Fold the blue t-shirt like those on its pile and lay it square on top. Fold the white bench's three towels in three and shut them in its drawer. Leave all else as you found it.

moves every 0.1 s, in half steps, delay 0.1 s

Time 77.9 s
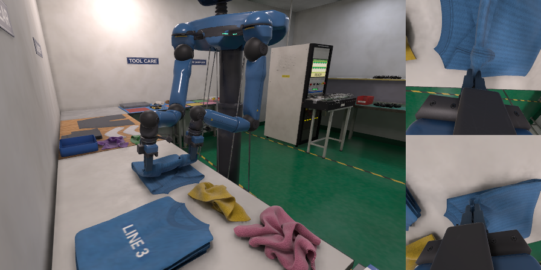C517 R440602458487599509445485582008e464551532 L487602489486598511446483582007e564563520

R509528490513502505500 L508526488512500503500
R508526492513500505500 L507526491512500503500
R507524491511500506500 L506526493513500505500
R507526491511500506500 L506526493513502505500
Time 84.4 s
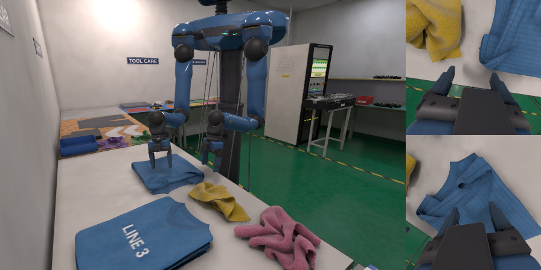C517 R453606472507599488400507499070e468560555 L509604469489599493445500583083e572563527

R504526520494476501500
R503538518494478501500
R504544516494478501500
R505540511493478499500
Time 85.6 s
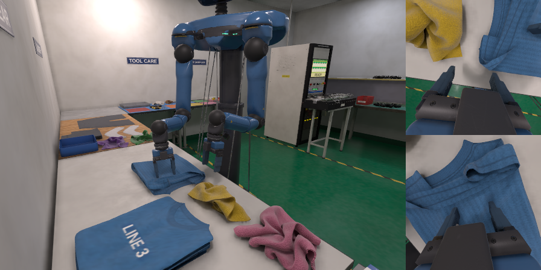C517 R456618475511598483406505467070e469562563 L510604469488599492445500583083e573562528

R517500478
R520500474
R521502472
R520502470
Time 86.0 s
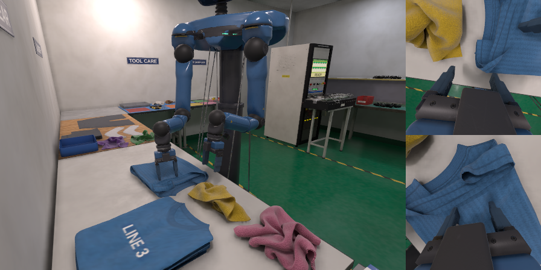C517 R460618470511598483406505468070e469561559 L510604469488599492445500583083e573562528

R520500470
R520500470
R522500469
R522502469
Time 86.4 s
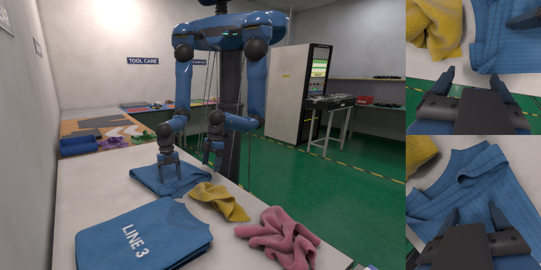C517 R464618463511598483406505468070e469560553 L510604469488599492445500583083e573562528

R522502469
R520500470
R521500472
R523500466
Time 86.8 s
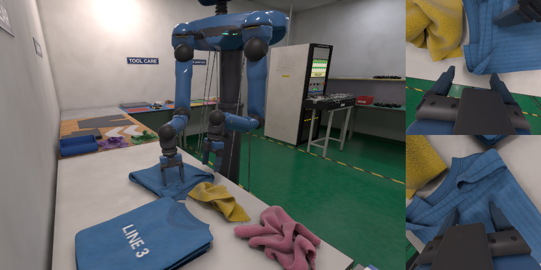C517 R469618456511598483406505468070e470558546 L510604469488599492445500583083e573562528

R524500464
R522498469
R518498475500502500503
R509498485502516499500
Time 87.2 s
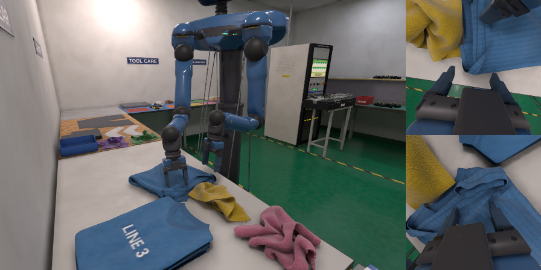C517 R474618449511598483405505468070e471555539 L510604469488599492445500583083e573562528

R499496494506528498504
R495492498506534498500
R492490497506534499500
R489488494508534499500
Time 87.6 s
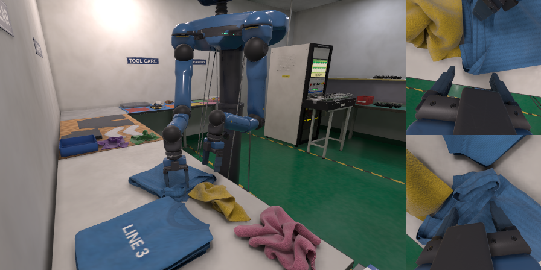C517 R474617447509598484401507489074e472554536 L510604469488599492445500583083e573562528

R488486492508536499505
R484484494506536499500
R482482493506534499500
R479480492506534499500
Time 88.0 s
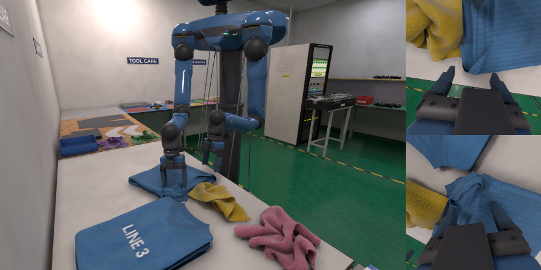C517 R470614446505599488402507517079e471552533 L510605469488599492445500583083e573562528

R476478490508534499504
R474474489508534499500
R472474490506534499500
R472472490506534499500
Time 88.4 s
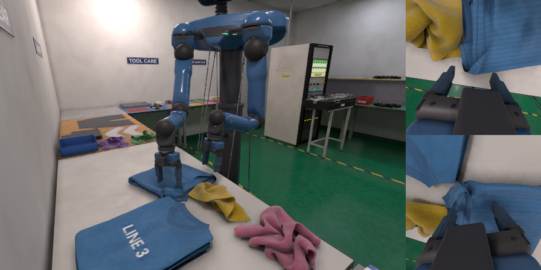C517 R465609444504600493410507543083e469549528 L510604469488599492445500583083e573562528

R471474493506532499500
R481484495504520500500
R496496500502506499503
R500498500500500500500
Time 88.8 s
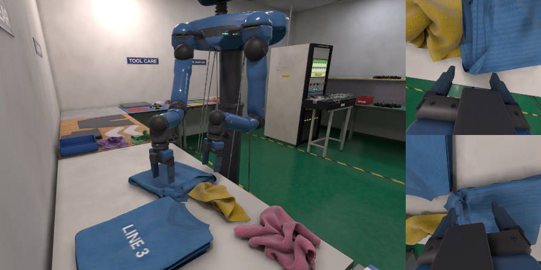C517 R460605442503600496420505559083e467546524 L510605469488599492445500583083e573562528

hold
hold
hold
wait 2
R492500523500484500500
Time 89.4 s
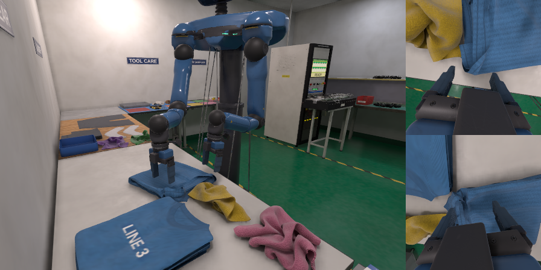C517 R460604442503600496419505559086e467546524 L510604469488599492445500583083e573562528

R484500544501468502500
R480502550501464502500
R479500548501464502500
R481502547501464502500
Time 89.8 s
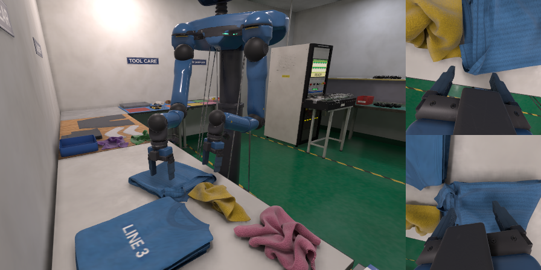C517 R457605450503600496410504543086e467550531 L510605469488599492445500583083e573562528

R482502545501464502503
R482502540500464500500
R484502539500464500500
R484504539501464502500
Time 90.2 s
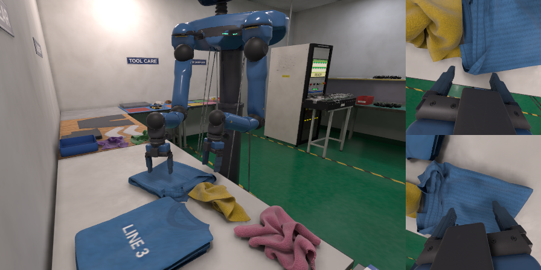C517 R453605459503600497401503516087e466555539 L510605469488599492445500583083e573562528

R485504537501464502500
R486504534501464502500
R487504531501464502500
R487504530501466502500
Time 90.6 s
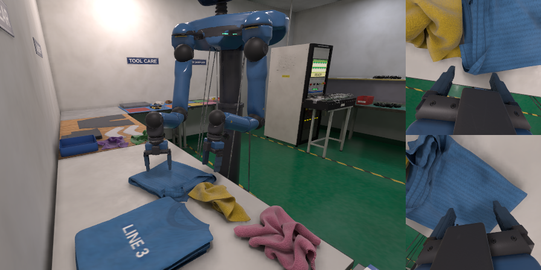C517 R450606468503600498401502487089e466557546 L510604469488599492445500583083e573562528

R488504529501466502503
R489506526501464502500
R490506524501464502500
R491504519501464502500
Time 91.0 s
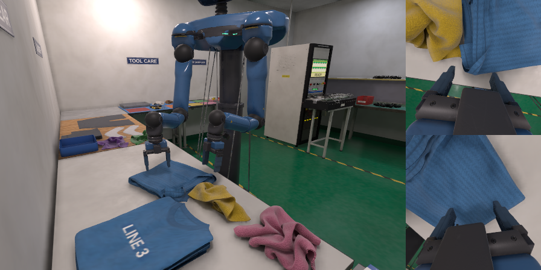C517 R447607474502600499408501461092e466559551 L510604469488599492445500583083e573562528

R493506518501464502500
R494506516501464502500
R493506514501464502500
R493506509501464502500
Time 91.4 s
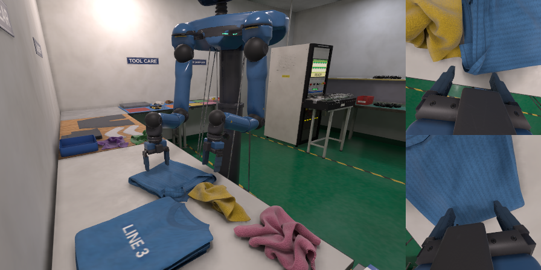C517 R446608478501600500423501437092e467560554 L510604469488599492445500583083e573562528

R496508506500466500500
R498510505500480500500
R498512505
R499516503
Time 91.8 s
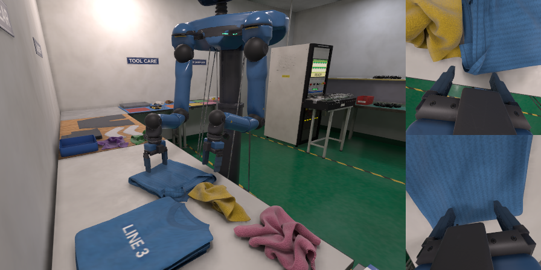C517 R444610480500600500439500421092e467560556 L510604469488599492445500583083e573562528

R499520503
R499522503
R499524503
R499526503
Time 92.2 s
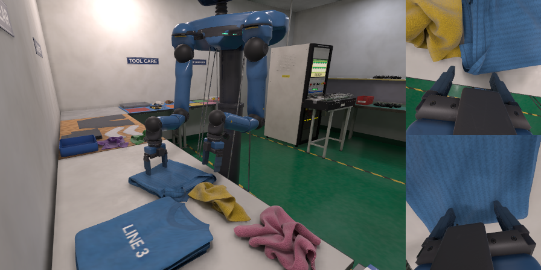C517 R444614481500600500439500421092e467561557 L510604469488599492445500583083e573562528

R499524503
R501514502
R500504500
hold
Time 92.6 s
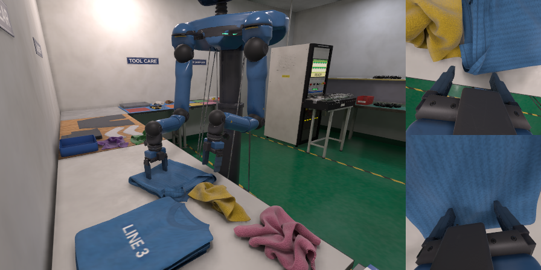C517 R444619481500600500439500421092e467561557 L510604469488599492445500583083e573562528

hold
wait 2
R495500504500502500500
R489500509
R486502513500504500500
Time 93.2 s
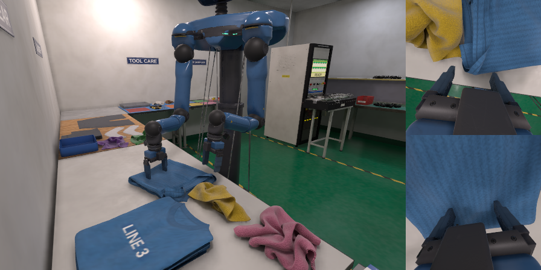C517 R443619482500600500438500421092e467561557 L510605469488599492445500583083e573562528

R487502514500506500500
R487500514
R487500516500504500500
R486500519500508500500
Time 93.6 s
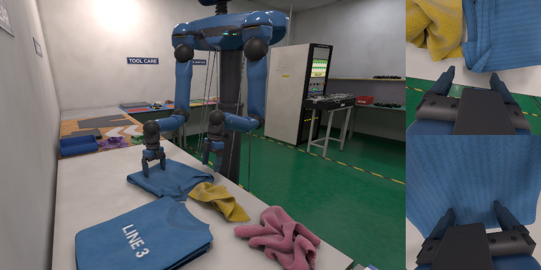C517 R440619485500600500436500423092e467561560 L510604469488599492445500583083e573562528

R487500521501510502500
R489502520501510502500
R490502522500510500500
R489500524500510500500
